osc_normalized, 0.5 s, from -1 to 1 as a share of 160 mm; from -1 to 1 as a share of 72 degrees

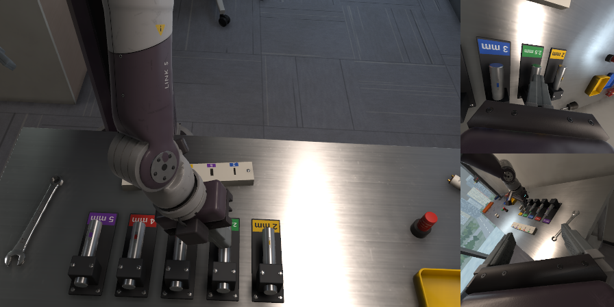R 356 -85 985, 53 76 -39, 65 -65 -38, 94. L 527 295 855, 0 43 -90, 1 90 43, 0. Camera 803 285 1443, -60 3 -80, -2 100 5

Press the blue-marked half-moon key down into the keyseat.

[0.007, 0.005, -0.003, 0.000, 0.000, 0.000, -1.00, 0.010, -0.211, 0.133, -0.050, 0.000, 0.000, 1.00]
